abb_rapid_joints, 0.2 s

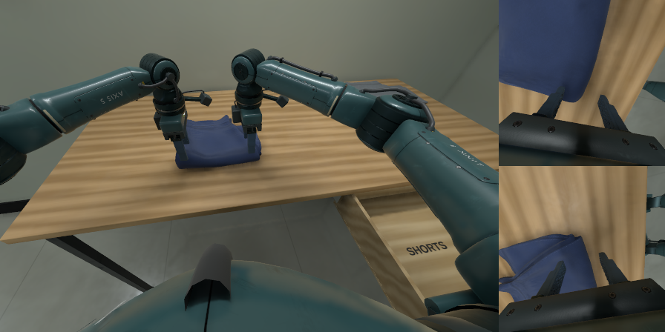R joints 83 16 -77 69 80 -99 -39, 552 -80 884, -1 0 -100, -100 -1 1, 63. L joints 87 22 -84 73 -94 94 -39, 550 110 884, 0 0 -100, -100 -1 0, 63. Torso joints 309. Base. Head -9 46. Camera 109 -12 1239, 69 -11 -72, -15 -99 0
T_ROB_R: MoveAbsJ [83.1,16.4,-76.6,69.1,79.7,-98.6,-39.4], vmax, fine, tool0;
T_ROB_R: g_MoveTo 62.7;
T_ROB_L: MoveAbsJ [87.1,22.2,-83.7,72.9,-94.2,94.2,-38.9], vmax, fine, tool0;
T_ROB_L: g_MoveTo 63.0;
Set_torso [309.5];
Set_base [0.0,0.0,0.0];
Set_head [-8.7,45.8];

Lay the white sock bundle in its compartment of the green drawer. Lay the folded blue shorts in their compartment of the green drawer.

T_ROB_R: MoveAbsJ [82.1,14.4,-77.2,65.4,78.4,-96.7,-41.1], vmax, fine, tool0;
T_ROB_L: MoveAbsJ [85.8,21.4,-84.4,70.2,-95.3,92.5,-40.8], vmax, fine, tool0;
Set_base [-0.1,-0.1,0.0];
Set_head [-8.6,45.6];
